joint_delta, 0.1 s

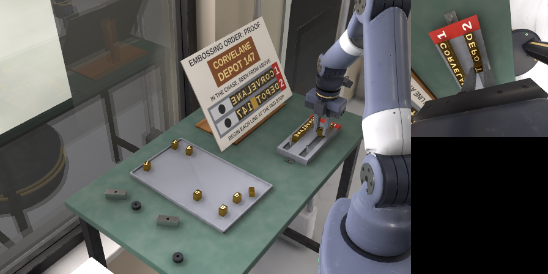R joints 68 42 93 0 44 -137, 226 -409 51, 0 -1 -100, -93 36 -1, 19. Torso joints 551. Base. Camera 212 780 874, 25 -76 -60, -95 -30 -2

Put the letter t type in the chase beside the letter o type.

R501504501500495499495 B500500500
